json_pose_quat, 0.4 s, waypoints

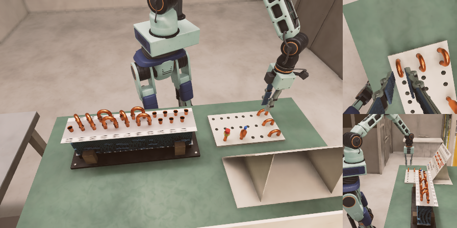R 539 235 82, -1 0 -100, 92 -39 -1, 27. Base. Camera 909 -430 713, -60 32 -73, 48 88 -1
{"arm": {"position": [0.539, 0.235, 0.082], "rotation": [0.003, -0.832, -0.554, 0.003], "gripper": 0.027}, "base": [0.000, 0.000, 0.000]}

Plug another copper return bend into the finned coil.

{"arm": {"position": [0.539, 0.236, 0.060], "rotation": [0.003, -0.832, -0.555, 0.002]}}
